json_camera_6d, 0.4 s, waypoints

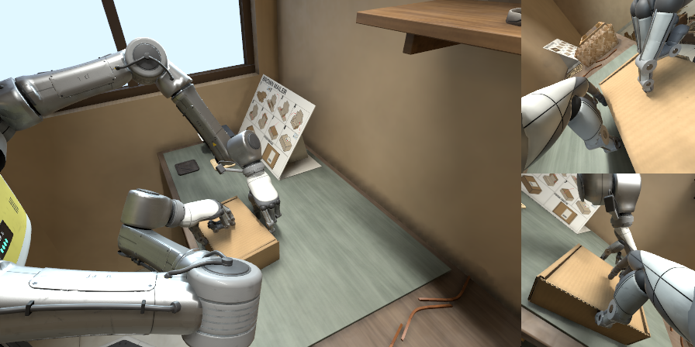R -117 157 830, 28 71 64, 83 -52 21, 50, tips 11 5 134, 17 95 135, 7 47 80, -11 44 71. L 10 146 883, 9 85 52, -47 -42 77, 47, tips 12 -8 134, 16 -95 135, 6 -47 80, -11 -43 71. Base. Camera 690, -6 -82 -58
{"right": {"position": [-0.117, 0.157, 0.830], "rotation": [-0.480, -0.477, 0.736, 0.831, -0.518, 0.205], "gripper": 0.050, "thumb": [0.011, 0.005, 0.134], "index": [0.017, 0.095, 0.135], "middle": [0.007, 0.047, 0.080], "ring": [-0.011, 0.044, 0.071]}, "left": {"position": [0.010, 0.146, 0.883], "rotation": [-0.877, 0.316, -0.361, -0.471, -0.424, 0.774], "gripper": 0.047, "thumb": [0.012, -0.008, 0.134], "index": [0.016, -0.095, 0.135], "middle": [0.006, -0.047, 0.080], "ring": [-0.011, -0.043, 0.071]}, "base": [0.000, 0.000, 0.000]}

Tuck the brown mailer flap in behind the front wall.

{"right": {"position": [-0.103, 0.151, 0.838], "rotation": [-0.449, -0.488, 0.748, 0.847, -0.500, 0.181], "gripper": 0.046, "thumb": [0.012, 0.008, 0.134], "index": [0.017, 0.095, 0.135], "middle": [0.007, 0.047, 0.080], "ring": [-0.011, 0.044, 0.071]}, "left": {"position": [0.026, 0.142, 0.888], "rotation": [-0.894, 0.298, -0.336, -0.440, -0.435, 0.786], "gripper": 0.047, "thumb": [0.012, -0.008, 0.134], "index": [0.017, -0.094, 0.134], "middle": [0.006, -0.047, 0.080], "ring": [-0.011, -0.043, 0.071]}, "base": [0.000, 0.000, 0.000]}
